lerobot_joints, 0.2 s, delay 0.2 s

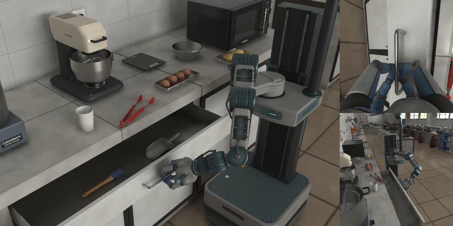R joints 18 -49 87 55 68 34 118, 681 -83 48, 20 -78 -59, -70 -53 48, 3, tips 0 -11 155, 13 0 157, 0 11 156, -10 0 155. Torso joints 525. Camera 1491 689 1024, -63 -58 -52, -68 74 0
{"j1.pos": 17.5, "j2.pos": -49.1, "j3.pos": 87.4, "j4.pos": 54.5, "j5.pos": 68.0, "j6.pos": 33.6, "j7.pos": 118.1, "grip.pos": 2, "thumb_x.pos": 0.0, "thumb_y.pos": -11.2, "thumb_z.pos": 155.4, "index_x.pos": 13.4, "index_y.pos": 0.0, "index_z.pos": 156.8, "middle_x.pos": 0.0, "middle_y.pos": 11.1, "middle_z.pos": 155.8, "ring_x.pos": -9.7, "ring_y.pos": 0.0, "ring_z.pos": 154.9, "t1.pos": 524.7}

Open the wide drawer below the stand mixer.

{"j1.pos": 17.6, "j2.pos": -49.7, "j3.pos": 87.2, "j4.pos": 54.8, "j5.pos": 67.8, "j6.pos": 33.5, "j7.pos": 118.1, "grip.pos": 13, "thumb_x.pos": 0.0, "thumb_y.pos": -22.6, "thumb_z.pos": 156.3, "index_x.pos": 25.6, "index_y.pos": 0.0, "index_z.pos": 156.8, "middle_x.pos": 0.0, "middle_y.pos": 23.8, "middle_z.pos": 156.3, "ring_x.pos": -21.8, "ring_y.pos": 0.0, "ring_z.pos": 155.8, "t1.pos": 524.2}
